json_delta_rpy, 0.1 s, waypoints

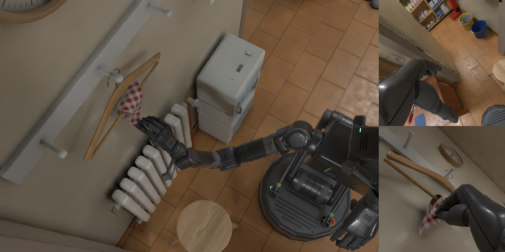R 388 -718 1262, -1 -98 17, 0 17 98, 0, tips 12 47 124, 21 49 125, 3 50 127, -12 47 121, -28 49 109. L 360 -27 1393, -9 0 -100, -100 0 9, 96, tips 15 12 123, 21 -106 124, 4 -106 125, -13 -107 122, -28 -104 102. Camera 661 -285 2447, -28 -22 -93, -52 85 -5

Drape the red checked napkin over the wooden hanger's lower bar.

{"right": {"position": {"x": 0.1, "y": 0.8, "z": 0.4}, "rotation": {"roll": 0.2, "pitch": 0.0, "yaw": 0.0}, "grip": 0.01, "thumb": {"thumb_x": 4.0, "thumb_y": 3.1, "thumb_z": -3.5}, "index": {"index_x": -0.5, "index_y": 0.6, "index_z": -2.0}, "middle": {"middle_x": 0.5, "middle_y": 3.5, "middle_z": -3.0}, "ring": {"ring_x": -1.0, "ring_y": 10.9, "ring_z": 1.5}, "little": {"little_x": -1.9, "little_y": 9.4, "little_z": 1.0}}, "left": {"position": {"x": -0.2, "y": 0.0, "z": -0.2}}}
